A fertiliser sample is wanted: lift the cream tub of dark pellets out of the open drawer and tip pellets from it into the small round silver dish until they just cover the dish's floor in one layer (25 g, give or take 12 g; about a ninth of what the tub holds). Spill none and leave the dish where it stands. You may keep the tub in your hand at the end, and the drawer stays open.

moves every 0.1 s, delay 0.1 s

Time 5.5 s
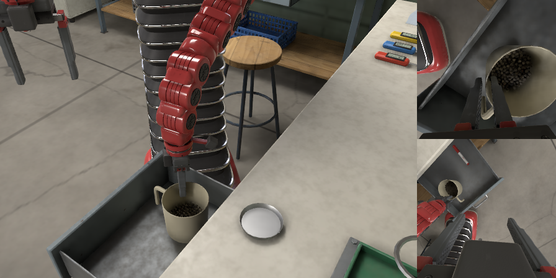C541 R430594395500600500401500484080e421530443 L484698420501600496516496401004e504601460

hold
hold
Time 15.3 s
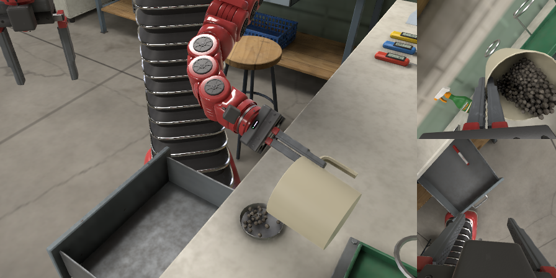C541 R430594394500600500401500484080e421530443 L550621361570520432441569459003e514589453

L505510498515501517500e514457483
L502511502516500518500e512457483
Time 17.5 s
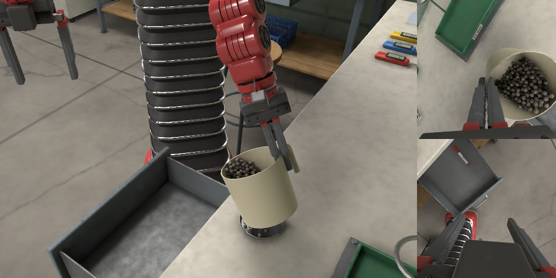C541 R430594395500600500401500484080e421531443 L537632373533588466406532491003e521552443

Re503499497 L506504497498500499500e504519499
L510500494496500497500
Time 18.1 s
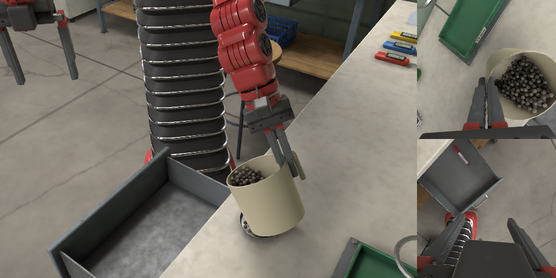C541 R430594394500600500401500484080e421531443 L540633369538584461408536489003e522557443

L503482500499500499500
L485482512505500505500e500493501
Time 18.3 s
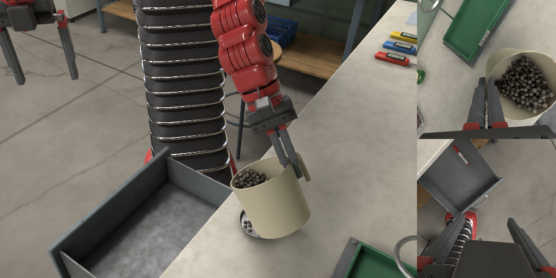C541 R430594394500600500401500484080e421531443 L541631368539583459408538488003e522556443

Re502498498 L467486524510500512500e500492502
L452497534515500517500
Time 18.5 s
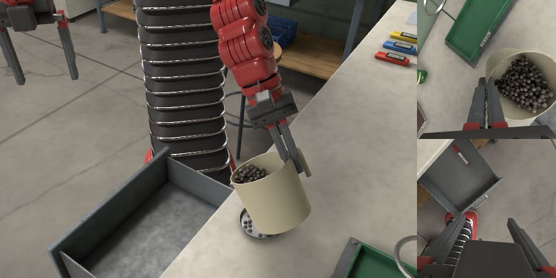C541 R430594394500600500401500484080e421531443 L539628371536586463407535489003e522553444

L445503537516501519500
L445509538516501519500
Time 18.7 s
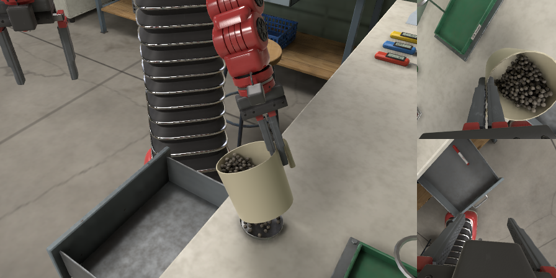C541 R430594395500600500401500484080e421530443 L531629376528591471404527492003e522553444

L448510536515501518500
L458509531512500515500
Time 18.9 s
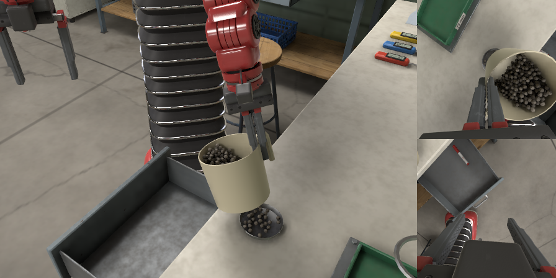C541 R430594394500600500401500484080e421530443 L523630381520596478402519494003e522554444

L469507523509500511500
L482504515506500507500
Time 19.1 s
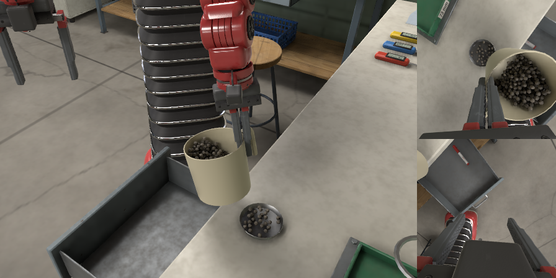C541 R430594394500600500401500484080e421530443 L517632385513598484401513495003e522556445

hold
hold
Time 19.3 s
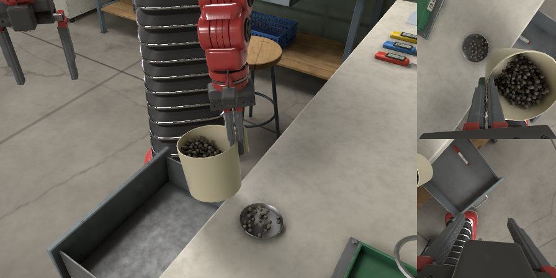C541 R430594394500600500401500484080e421530443 L515632387511598486401510496003e521557444

hold
hold
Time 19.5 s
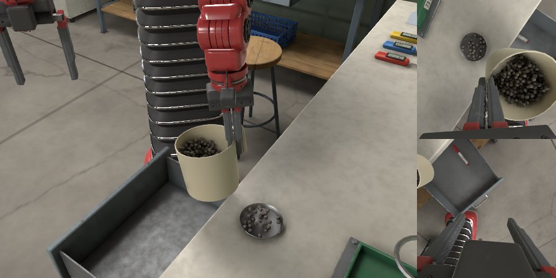C541 R430594394500600500401500484080e421530443 L514633387511599486401510496003e521557444

hold
hold
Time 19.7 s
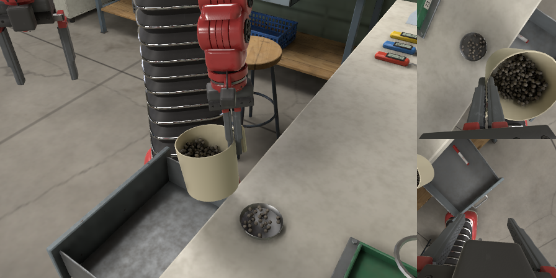C541 R430594394500600500401500484080e421530443 L515633387511599487401510496003e521557444

L500498502
hold
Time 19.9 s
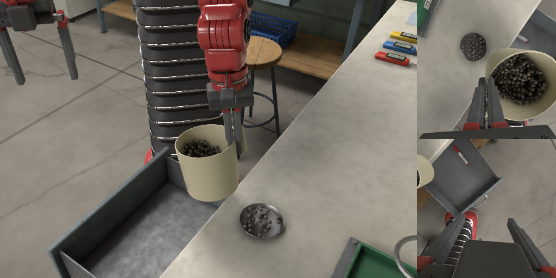C541 R430594394500600500401500484080e421530443 L514633387511599486401510496003e521557444

hold
L500498503
